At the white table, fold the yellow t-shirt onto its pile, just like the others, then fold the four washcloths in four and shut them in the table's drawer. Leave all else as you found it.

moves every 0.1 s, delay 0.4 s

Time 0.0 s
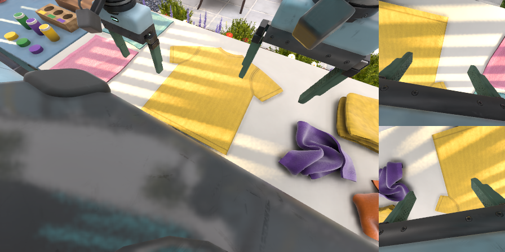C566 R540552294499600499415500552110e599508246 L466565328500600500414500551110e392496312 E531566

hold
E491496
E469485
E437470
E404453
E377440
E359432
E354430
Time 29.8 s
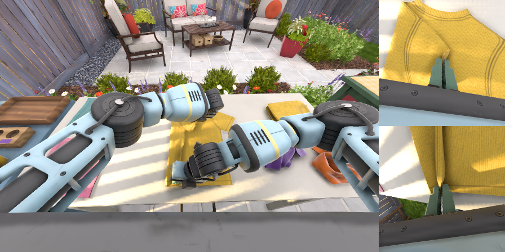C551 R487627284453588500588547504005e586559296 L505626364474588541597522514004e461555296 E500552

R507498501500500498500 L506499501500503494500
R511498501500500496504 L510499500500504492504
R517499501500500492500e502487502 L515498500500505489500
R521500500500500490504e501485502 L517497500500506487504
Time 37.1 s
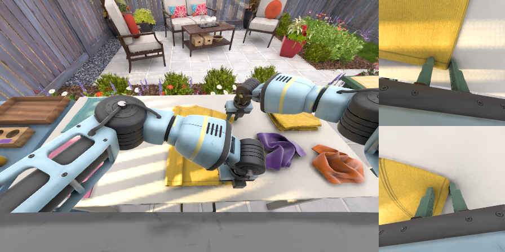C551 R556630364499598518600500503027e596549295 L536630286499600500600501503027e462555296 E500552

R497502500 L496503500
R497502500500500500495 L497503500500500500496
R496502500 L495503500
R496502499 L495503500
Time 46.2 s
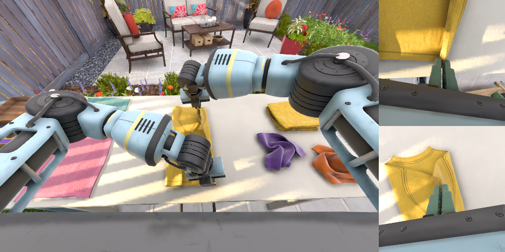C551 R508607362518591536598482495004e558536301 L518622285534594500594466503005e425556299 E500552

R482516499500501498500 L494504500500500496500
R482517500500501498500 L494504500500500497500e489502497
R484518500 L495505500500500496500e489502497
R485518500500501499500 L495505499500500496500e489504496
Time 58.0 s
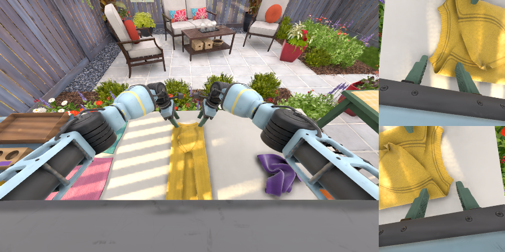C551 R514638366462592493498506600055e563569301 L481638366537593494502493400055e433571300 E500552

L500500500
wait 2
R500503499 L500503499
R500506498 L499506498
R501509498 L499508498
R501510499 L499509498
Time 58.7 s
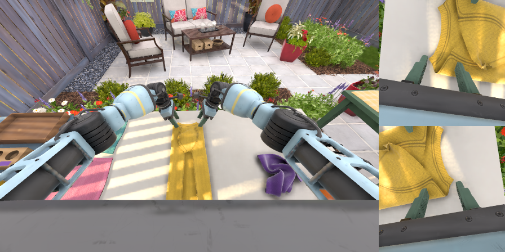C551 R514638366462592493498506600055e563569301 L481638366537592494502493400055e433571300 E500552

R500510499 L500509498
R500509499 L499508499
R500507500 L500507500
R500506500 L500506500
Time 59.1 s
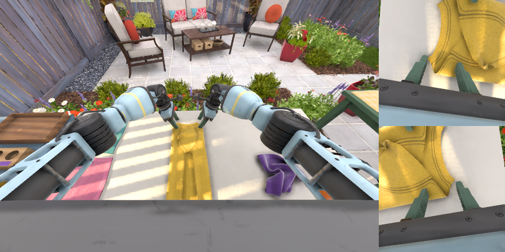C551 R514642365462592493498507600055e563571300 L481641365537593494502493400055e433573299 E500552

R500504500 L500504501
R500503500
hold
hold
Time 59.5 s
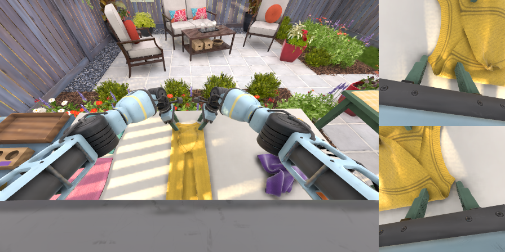C551 R514645365462592493498506600055e561572300 L481644365538592494502493400055e434574299 E500552

R500503499500500500495 L500504498500500500496
R500504497500500500491 L500504497500500500490
R500504496 L500504495
R500504496500500499494 L500504495499500500495
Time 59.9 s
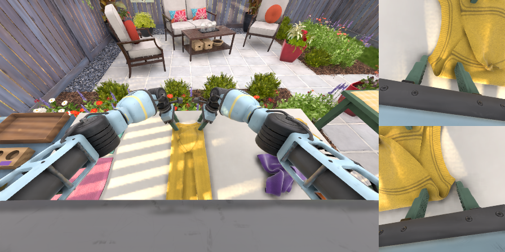C551 R514645365462592493498506600055e560572300 L481644365538592494502493400054e435574299 E500552

R500504496 L500504495
R500504497500500500496 L499504496500500500496
R501504497 L499504496
R500504497500500500494 L499504497500500501495
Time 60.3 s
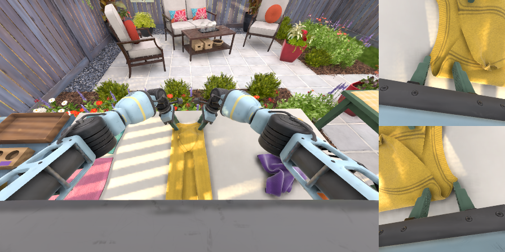C551 R514645364462592493498507600040e563573300 L481644364538592494502493400040e431575298 E500552

R500504496 L499504497
R501505497501500499496 L499504497500500500495
R501505497 L499504496
R501505497500500500494 L499504497500500500495
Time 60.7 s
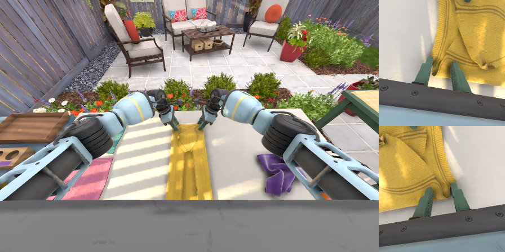C551 R514645363462592493498507600030e566573300 L481644363538592494502493400031e429575298 E500552

R501505496 L500505497
R501505496500500500495 L499505497500500501494
R501505495 L499505495
R501505495500500499492 L499505495500500501492
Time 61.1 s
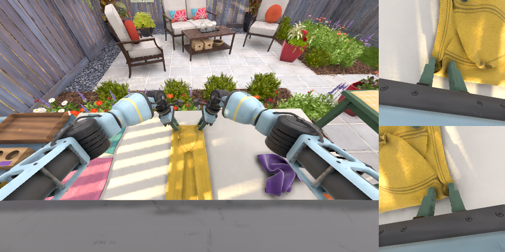C551 R514645362462592494498506600021e568574299 L481644361538592494501493400021e427576298 E500552

R501505495499500499492 L499505496499500500492
hold
hold
L499505499500500501500
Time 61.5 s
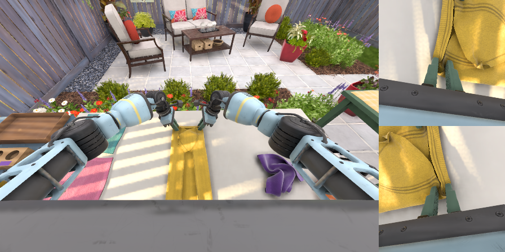C551 R514645360462592494498506600008e571574299 L481644360538593494501493400008e425576297 E500552

hold
hold
hold
hold
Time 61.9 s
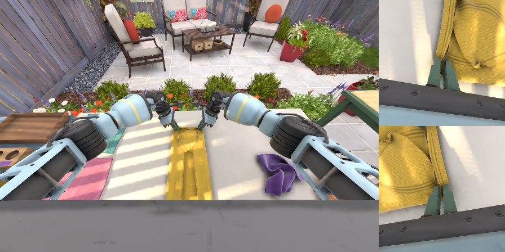C551 R514645360462592494499506600008e571574299 L481644359538592494501493400008e424576297 E500552

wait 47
R501500497 L499500498
R501494495 L499495495
R501486492 L499487492
R500479489501499500500 L499480489501500500500
R501477487502499500495 L499478487502500500500
R501479486502500500500 L499479485502500500500
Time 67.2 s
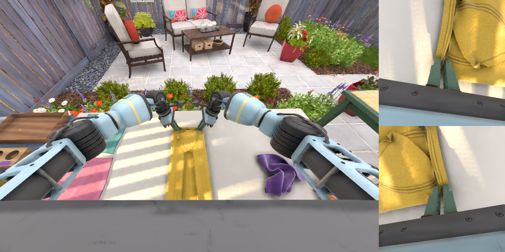C551 R514644358462592493499507600007e574574298 L481643358538592494501492400007e422576296 E500552

R501480484502500500500 L500480484502500500500
R500481483502500500500 L500481483502500500500
R500481481502500500500 L500481482502500500500
R501483481502500500500 L500482482502500500500
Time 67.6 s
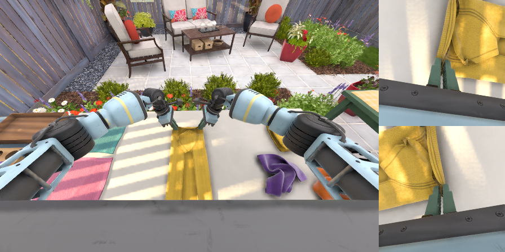C551 R514635354463593495498504600004e583570298 L481635354537593496502495400006e413573295 E500552

R501487484 L500486484
R501491488501500500500 L500491488
R500496493 L500496493500500500500
R500499498
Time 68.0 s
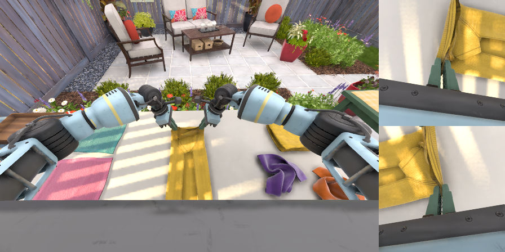C551 R514627346463593499498501600004e593567296 L481626346537593499502499400006e404571293 E500552

hold
hold
hold
hold
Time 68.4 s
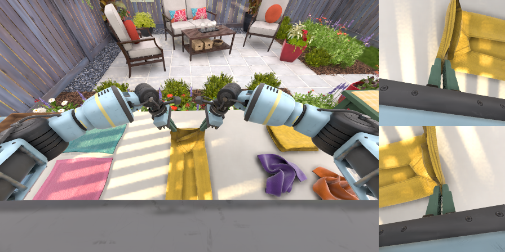C551 R514623342463593500498499600004e595566295 L481623342537593500502500400006e402570292 E500552

hold
R500501500
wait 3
R500495495 L500494495
R500488489 L500488489
R501481482 L500481483
R501479477 L500478478
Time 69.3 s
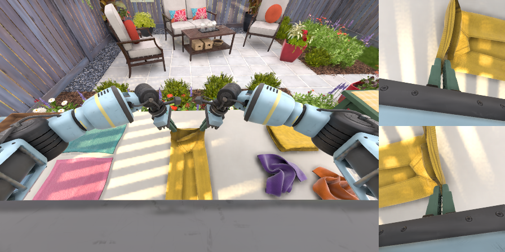C551 R514623342462593500498499600004e595566295 L481623342537593500502499400006e402570292 E500552

R501479476 L500478476
R502482476 L500482476
R501485476e512490496 L500485476
R501488475 L500488475
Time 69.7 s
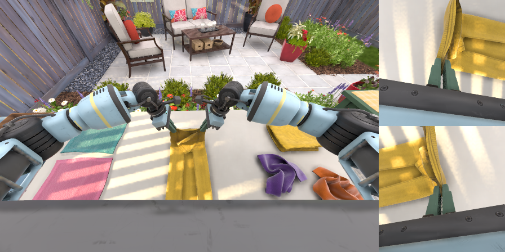C551 R514617336462593500498499600004e600563293 L481617336537593500502500400006e398567291 E500552

R501491475 L501491475
R501493475 L501493475500500500500
R501497476501500500500 L500497475501500500500
R501501476502500500500 L500501475502500500500e491498494
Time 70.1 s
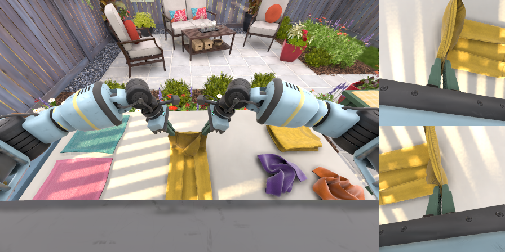C551 R515610325462593500498499600004e605559291 L481609325537593500502500400006e393565289 E500552

R501505475503500500500 L501505475503500500500
R501508474504499500500 L501507475503500500500
R501511474504499500500 L501511474503501500500
R501513475504500500500 L500513475504501500500
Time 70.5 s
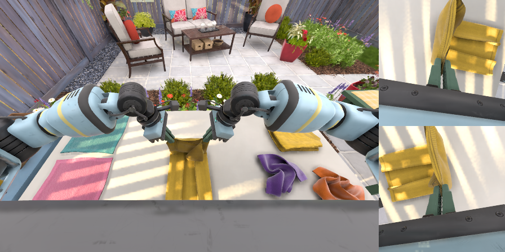C551 R515607315462593501498498600004e609559289 L482607314537593502502501400006e389565286 E500552

R501515475504500500500 L500515475504500500500
R501517475504500500500 L501516475504500500500
R501517476504500500500 L501516476504500499500
R501517476504500500500e502512494 L501517476504500500500
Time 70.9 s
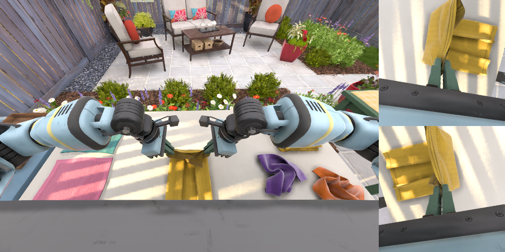C551 R515611304462592507498492600004e612562286 L482611304537593506501506400006e387568284 E500552

R501517477504500500500e501512495 L500517477504500500500
R501517479503500500500e500514494 L500517478504500500500
R500517479503500500500e499517492 L500517479503499500500
R500517480504500500500e499517491 L501517480503500500500
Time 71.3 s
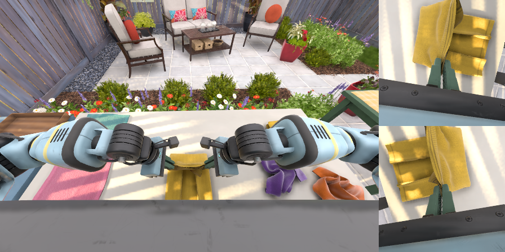C551 R516619293462592512498486599004e613568283 L482618293538592512501513401006e385574280 E500552

R501519479503500500500e499518491 L501519479503500500500
R501520480503500500500e499520490 L500520479503500500500
R500521481503500500500e498520489 L500520481503500500500
R500521482503500500500e498519488 L501520483503500500500
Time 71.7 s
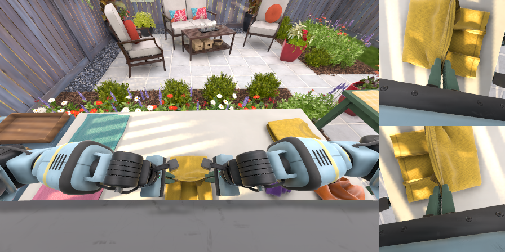C551 R516626283462591517498481598004e613574280 L483625283537591518502518402006e386580276 E500552

R501517485503501500500e499515489 L501517486502500500500
R501513490 L500512489502500500500
R500507495501500500500 L500506494
hold
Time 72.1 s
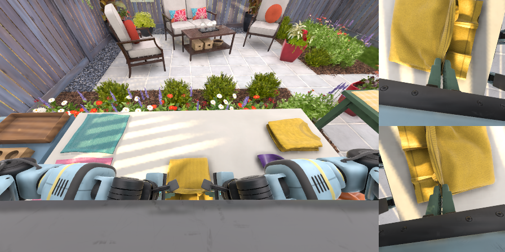C551 R516635275462590521498476597004e613583275 L483634275537590522501523403006e386588270 E500552

hold
hold
hold
hold
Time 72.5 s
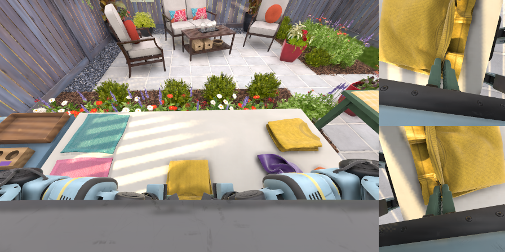C551 R516640271462589524498474596004e613586273 L483639271537590524501526403006e387591268 E500552

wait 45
R501502500499500500500 L500503500499500500500
R501504500498500500510 L500505501498500500497
R500504500497500500503 L499504500497500500500
R500503500496500500506 L499503499496500500510
R500501498496500500500 L500502498495500500500
R500500497495500500520 L500500498495500500512
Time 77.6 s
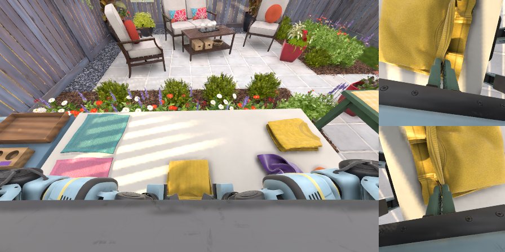C551 R517640271462590523498475597004e613586272 L483640271537590523501524403006e386591268 E500552

R500500496495500500500 L500499497496500500500
R500500495495500500500 L500500495495500500500
R500500492491499500500 L500500491491500500500
R500500489487499500504 L500500488487500500504e500494506
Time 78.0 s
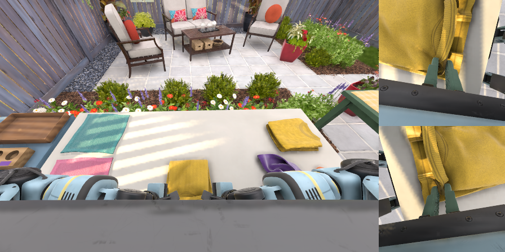C551 R517641270462591518499480598021e613585273 L483641270537591517501518402021e386590268 E500552

R500500485486500499500 L500500485485500500500
R500500483486500499504 L500500484485500501504
R500500484486500500500 L500500485487500500500
R500499488488500500510 L500499488489500500510
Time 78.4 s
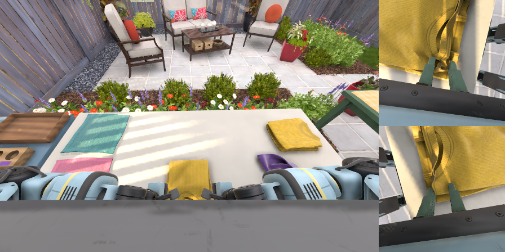C551 R517641268462592507498492600030e614583274 L483640267538592507502507400030e386588270 E500552

R501496492493500500500 L499496491493500500500
R501492495498500500511 L498492495497501500510
R503487497e503492503 L497488497
R503484498500500500504 L496485498500500500505
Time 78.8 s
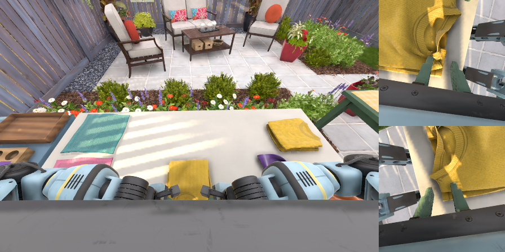C551 R517641261463592487498513599041e613582275 L483640261538592488502487401041e386587270 E500552

R503486498 L496486498
R502490499 L497489499
R501494499 L499494500
L500498500
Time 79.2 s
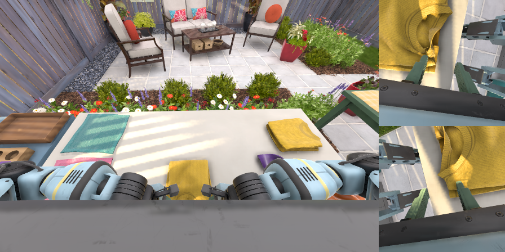C551 R517636259463591484498516599060e614579276 L482636259538591484501482402059e385585271 E500552

R500500501
hold
hold
R497498504499503499500 L498497507501504499500
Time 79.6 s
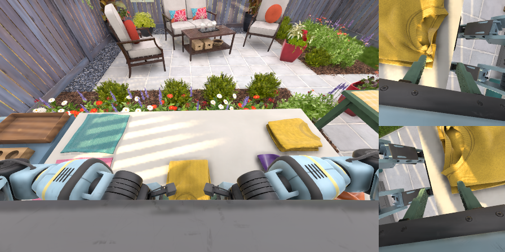C551 R518633258463591484499517599060e615578276 L481632258538591484502482402060e384584271 E500552

R493496508499507498500 L495494514503508499500
R489495512498511497500 L491492522504512498500
R486494514497514497500 L490490527504515497500
R485494515497516496500 L490490528505517496500
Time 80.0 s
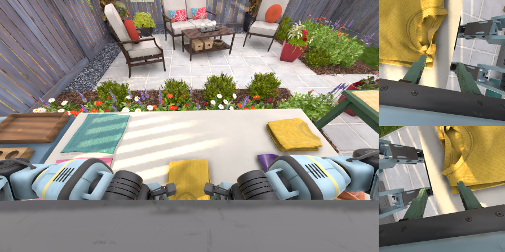C551 R518633258463591484499517599060e614578276 L481632258538591484501482402060e383583272 E500552

R485495514498516496500 L491491527505517496500e493480504
R485496512498516496500 L493492526505517496500
R485497510498516496500e479504512 L495494524505517496500
R485498506498516496500 L496497521504517497500
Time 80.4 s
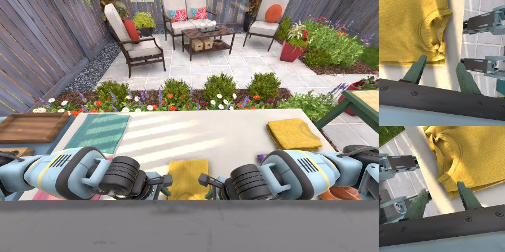C551 R513630264464593487517520596060e608580281 L478628269538591482481488402060e380575273 E500552

R485499504499516496500 L498499519503517497500
R485500502500517496500 L500500518502517497500
R485501502501517496500 L499501517500517498500
R486502501501517495500 L499502516499518499500
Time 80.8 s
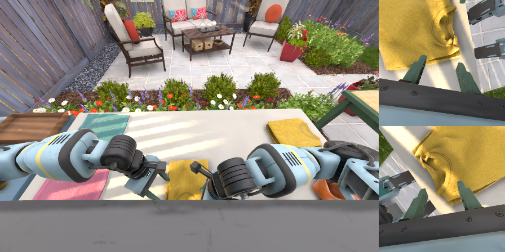C551 R506629269468594493542521589060e598582286 L475625279538590479456497410060e379570275 E500552

R486502501501517495500 L500502516499518499500
R486502501502517495500 L501503515499517498500
R486503501502518495500 L501504515499517498500
R485504500502518495500e470507502 L501506514500518498500
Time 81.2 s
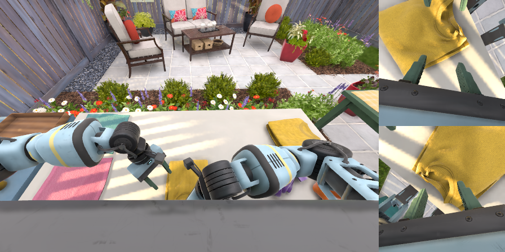C551 R500629270473596500564517575060e587587288 L474625287535589470435500424060e383569280 E500552

R486505500501517496500e470499504 L501506514500517498500
R486505500501517496500e471494507 L502507513499517498500
R486506499501517495500e469493507 L504509512499517498500
R486507498502517495500e469493505 L505510511499517499500
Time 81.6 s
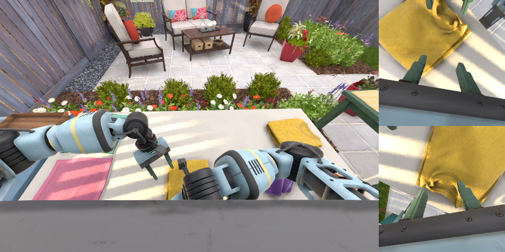C551 R494630270482598509583510556060e573591289 L474626294528587460417501444060e390570285 E500552

R486507498502517495500e470492504 L505510511500517499500
R486508498501517495500e470493502 L506512509500517498500
R487509498501517496500e471493501 L507514507499517498500
R489507497501514497500e477495500 L506512506499514499500
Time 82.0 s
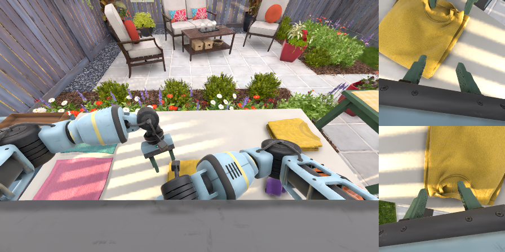C552 R487633270493599514594502533060e560589291 L476630299520586452406504467060e399572290 E500552

R492505498501509497500e484496499 L505508504500510499500
R496503499501505498500e491498499 L503504502
hold
L500501500500500500500
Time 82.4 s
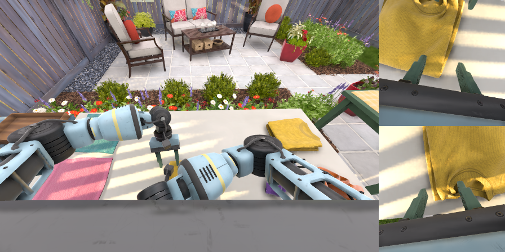C551 R482636269504598517600495508060e548586292 L478635303509584447401506492060e409574294 E500552

hold
hold
R499502502499500501497e501496502 L499502501500500500497
R498505505e500493504 L498504502500500500495
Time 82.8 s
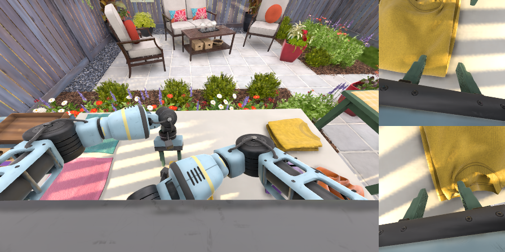C551 R480637269507598518600493501060e546585291 L479637304506584447400507499060e411574294 E500552

R498507507500500500500 L498507502
R498508507 L498508502
R498508505 L499508501
R499508502 L500508500
R500508500500500500497 L500508500
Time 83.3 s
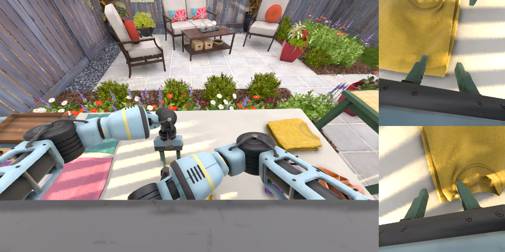C551 R479639270506598517600493501057e546584293 L479638304506584447400507499055e412575294 E500552

R500508500 L500507500
R500508500 L500507500
R500507500 L500507500
R500506500 L500506500
